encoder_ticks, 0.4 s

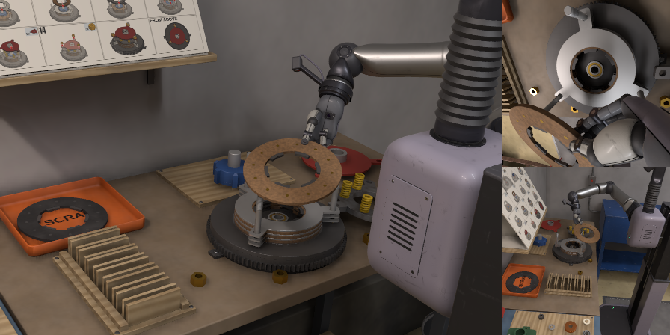R joints 120 56 57 97 -30 -79 87, 429 -91 210, -48 87 -14, 8 -12 -99, 0, tips 13 33 104, 20 45 105, 5 46 105, -8 35 47. Torso joints 780. Base. Camera -407 705 676, 71 -57 -41, -60 -80 8
3410,2690,2697,3157,1708,1155,3039,0,13,33,104,20,45,105,5,46,105,-8,35,47,780,0,0,2048

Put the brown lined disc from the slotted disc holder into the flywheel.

3408,2686,2698,3156,1712,1156,3041,0,22,79,65,13,19,88,3,22,87,-8,35,48,780,-13,-63,2048
